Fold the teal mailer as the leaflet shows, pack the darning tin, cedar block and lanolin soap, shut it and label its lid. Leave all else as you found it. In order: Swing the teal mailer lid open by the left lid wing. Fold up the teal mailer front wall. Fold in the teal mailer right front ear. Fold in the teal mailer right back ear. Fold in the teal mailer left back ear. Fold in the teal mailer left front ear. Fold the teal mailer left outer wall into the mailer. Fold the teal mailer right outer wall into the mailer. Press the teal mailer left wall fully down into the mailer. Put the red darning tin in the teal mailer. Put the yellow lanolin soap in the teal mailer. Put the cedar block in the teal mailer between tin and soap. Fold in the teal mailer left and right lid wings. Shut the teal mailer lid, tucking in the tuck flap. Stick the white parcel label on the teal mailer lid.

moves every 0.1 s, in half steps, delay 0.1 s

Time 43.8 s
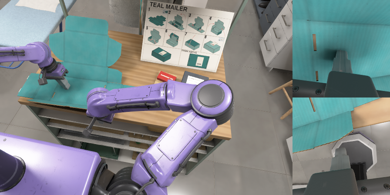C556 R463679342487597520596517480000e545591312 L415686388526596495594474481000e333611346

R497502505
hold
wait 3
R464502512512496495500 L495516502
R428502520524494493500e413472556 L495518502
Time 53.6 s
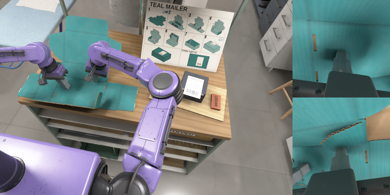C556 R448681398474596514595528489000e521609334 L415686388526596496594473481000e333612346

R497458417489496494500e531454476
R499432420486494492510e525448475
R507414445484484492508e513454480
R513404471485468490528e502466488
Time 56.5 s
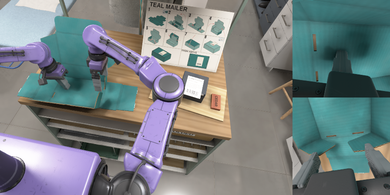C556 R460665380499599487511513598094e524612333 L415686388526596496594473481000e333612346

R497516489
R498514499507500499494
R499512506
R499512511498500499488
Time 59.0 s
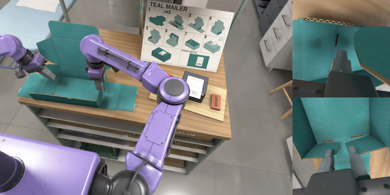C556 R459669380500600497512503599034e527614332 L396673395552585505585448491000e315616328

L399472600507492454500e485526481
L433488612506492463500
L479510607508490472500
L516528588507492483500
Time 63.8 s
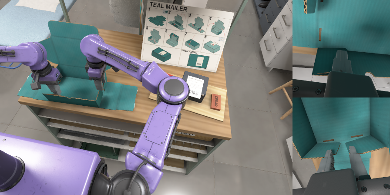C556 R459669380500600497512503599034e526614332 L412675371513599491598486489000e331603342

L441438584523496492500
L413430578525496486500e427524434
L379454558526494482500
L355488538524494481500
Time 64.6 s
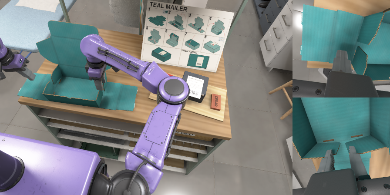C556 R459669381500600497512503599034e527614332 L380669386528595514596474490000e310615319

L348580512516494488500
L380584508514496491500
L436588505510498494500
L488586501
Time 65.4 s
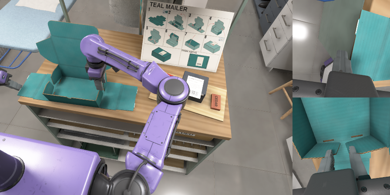C556 R459669381500600497512503599034e527614332 L358690388534591524594468489000e304629299

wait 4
L500504504
L502504505
hold
hold
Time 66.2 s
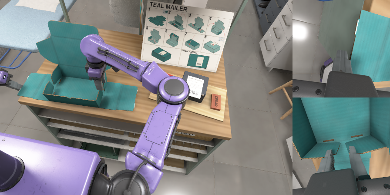C556 R459669381500600497512503599034e527614332 L358690388534591524594468489000e304629299

hold
L512494504489504492500
R501514503500500500504 L521482507479506484500
L527464510480506482500
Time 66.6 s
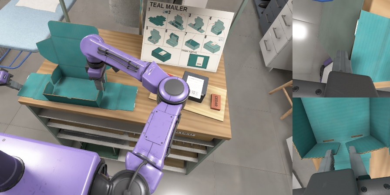C556 R459669380500600497512503599035e527614332 L359690388537591520593465489000e305628302

R501514503498500499505 L524448510
L528430511499500493500
L536416510504498497500
L551402511508496498500
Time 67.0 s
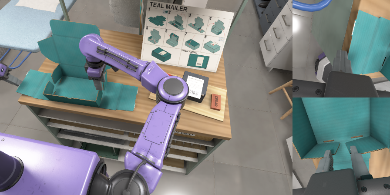C556 R458668381500600497512503599038e526614333 L361682389542590516591460490000e305626304

L564392512508496498510
L582390512510496498509
L598394512512494499536
L616408512514494499500
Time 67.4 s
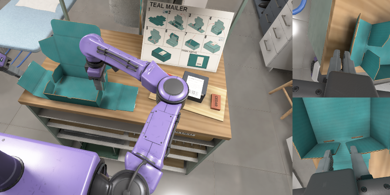C556 R459668381500600497512503599038e526614333 L370666390542588520591459490007e305624306

L627428513515492497540
R504520502 L631462513519492494531
R504522502500498500495 L628496514522490489500
R503526504 L615532514524488493500
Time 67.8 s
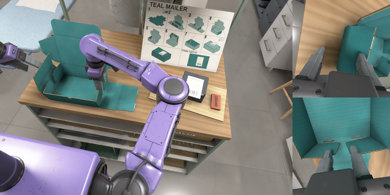C556 R459669381500600497512503599038e526614333 L389656392542586529591459490068e308617315

R503524504500500500495 L602558514525488500495
R501526503 L581574509524492522500e543470573
R502524501497500501495 L562582508523496546495e565456594
R501524503 L533588506516498563500e581454602
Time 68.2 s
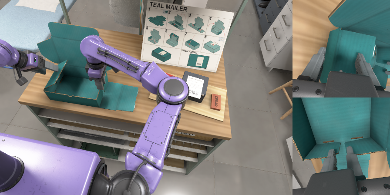C556 R459670381500600497512503599017e526615333 L405665393535583544594466490062e315611326

L510588503509500568500
R499518502 L483586502502500556500
L466576500496502537493
R497518501 L463552501
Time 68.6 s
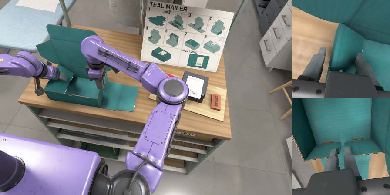C556 R459671381499600497512503599016e526615333 L405677393508588547599497489055e326605338

R496518503 L472526501495500509473
L481508501498500504500
L484502505499500502470
L485500508
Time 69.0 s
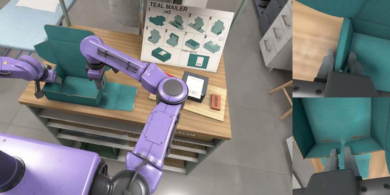C556 R458671381499600497512503599016e526615333 L402680393507589545599498488025e324606338

L483502507
L487500507
R501518503500500500500 L492500507499498506500
hold
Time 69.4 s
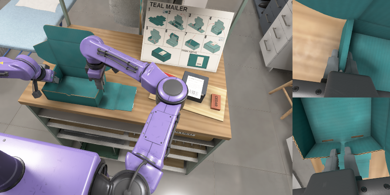C556 R458671381500600497512503599016e526615333 L401680393507589545599498488015e323607336

hold
hold
L497500505498498504514
L500500504
L500508504
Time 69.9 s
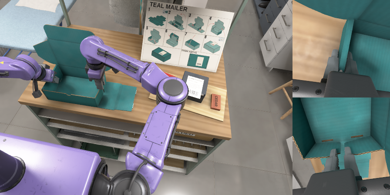C556 R458671381500600497512503599016e526615333 L401679393507589546599498488015e323607336

L504516502
L502518501
L499514502500500500471
L493506505
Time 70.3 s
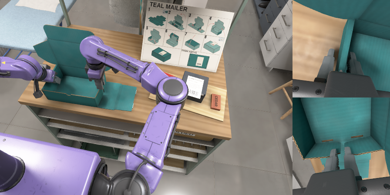C556 R458671381500600497512503599016e526615333 L401681393505589545599500489029e324606338

L486504504
L486502506
hold
hold
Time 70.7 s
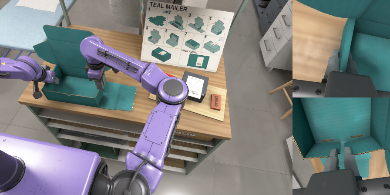C556 R458671381500600497512503599016e526615333 L400681393506589545599500488013e324607337

hold
R500516500
hold
hold
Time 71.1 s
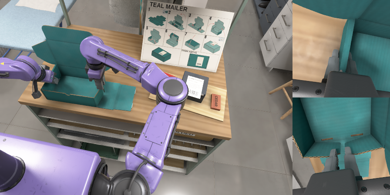C556 R458671381500600497512503599017e526615333 L400681393506589545599500487013e323607336

L497502505500496500508
L500502504
L500508504
L500516504
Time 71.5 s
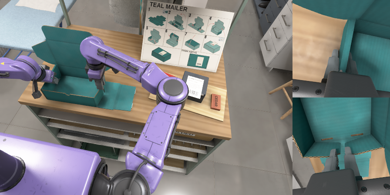C556 R458671381500600498512503599017e526615333 L400681393506589545599500488014e323607337

L500524504
L500530504
L498528504
hold
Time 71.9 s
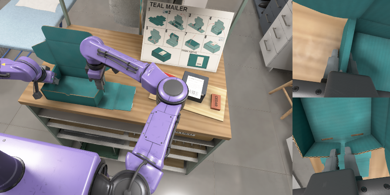C556 R458671381500600498512502599017e526615333 L400683394506589545599500488015e324607337

hold
hold
R495486504500504500503 L500512504500500500504
R497460505504514500497 L500508504500502500490
R514442503505536507500e524468485 L500506504
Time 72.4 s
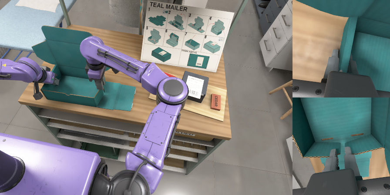C556 R458670381500600498512502599017e526614333 L400684394506589545599500488014e324608337

R538436500506562514494e559466466 L500504504500502500500e498506499
R575448495505592525500e597478441 Le499506502
R602466491504614534495e625486415
R622488488502626539500e634504397 L501502503499500497500
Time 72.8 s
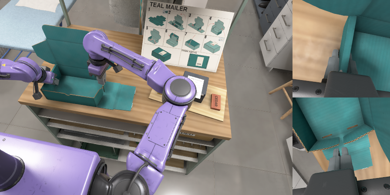C556 R462662381494600502537501593005e532610329 L400684394506589545599500487013e323608337

R635512488496630541500e634522381 L502502501499500493500
R644540489490628544500e622542373 L500502500498500490500
R649566493484624546500 L500502500498500487500
R639582495483614545500 L499502502498500487500
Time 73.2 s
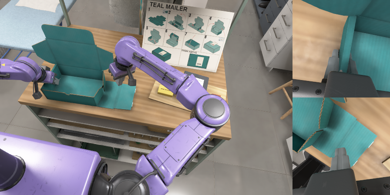C556 R485663379475596513589517543000e557614307 L400683394509589545599497487013e322609336

R618590500485600542500 L499502502498500487500
R567592502488574530500
R515586506492546519500
R474564506
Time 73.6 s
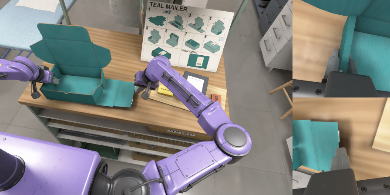C556 R501677379464591521592539493000e564620295 L400683394514589544599491486013e320610334

R455532508e491516525
R451486508504504500500e492502519 L500502500501500503500
R452442506510504498500 L500502500501500507500
R449410507513506498500 L501502498502500510500
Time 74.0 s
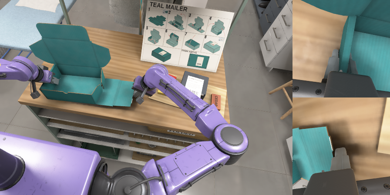C556 R496682380463590523590541487000e563622298 L400683394514589544599491486013e320610334

R434394508513504498510 L505502498502500510500
R417392510513504498509 L505502498501500507500
R403394512512504499538 L504502500501500507500
R388410515514506499500e458454557
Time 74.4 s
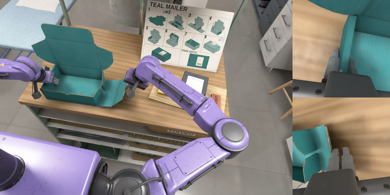C556 R486666381465589530591540487010e560614302 L400683394508589545599498486013e323608336

R378430516514506499540e445458568 L502502501500500504500
R375466522520508501531e443474569
R379498526525510504500e445486564
R392532528526510502500e444502563 L500502500
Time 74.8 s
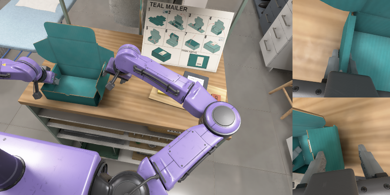C556 R468656384467586539590541487069e552609312 L400684394507589545599500486013e323608337

R408556528523510494495e435510567
R428574525518508471500
R448584520512506448500
R473588513502502433500
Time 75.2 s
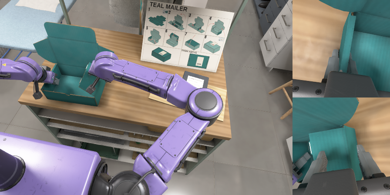C556 R454664388474583550592537487064e540608323 L400684394506589545599500487013e324608337

R495586502494500431497e383478562
R519582494488500446500e425496539
R535570489487500466495
R535548489
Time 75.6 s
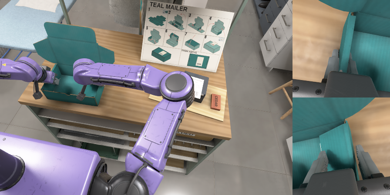C556 R453676389502588548599505486056e526606331 L400684394506589545599500487013e324608337

R527524492495500493472
R516508495
R514500499499500497470
R513498500
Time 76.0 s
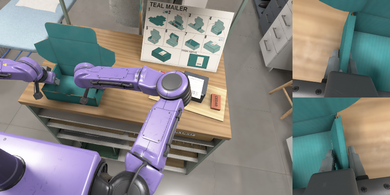C556 R456680387506589546599501486030e527607331 L400684394507589545599500486013e324608337

hold
R509500500
hold
hold
